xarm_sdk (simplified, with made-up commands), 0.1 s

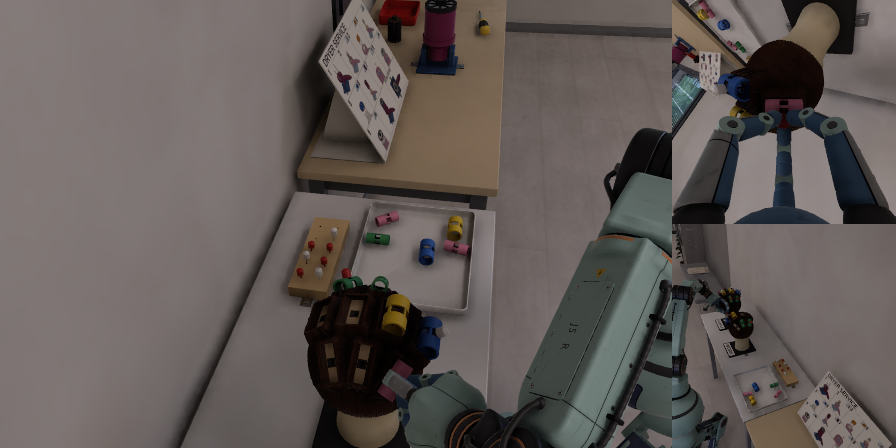R 497 32 223, -4 -83 -56, 100 1 -9, 7, tips 0 -12 145, 10 6 145, -10 6 145. Base. Camera 738 389 867, -31 -69 -65, -89 46 -5
arm.set_servo_cartesian([496.7, 31.9, 222.6, -170.6, 55.8, 98.6])
arm.set_gripper_position(42)
arm.move_thumb(0.0, -11.6, 145.0)
arm.move_index(10.2, 5.6, 145.3)
arm.move_middle(-9.7, 5.7, 145.1)
base.move(0.0, 0.0, 0.0)

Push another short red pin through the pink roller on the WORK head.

arm.set_servo_cartesian([496.3, 22.3, 216.0, -170.6, 55.7, 98.6])
arm.set_gripper_position(46)
arm.move_thumb(0.0, 7.3, 134.2)
arm.move_index(-11.8, -8.4, 128.4)
arm.move_middle(12.2, -7.3, 129.2)
base.move(0.0, -0.1, 0.0)
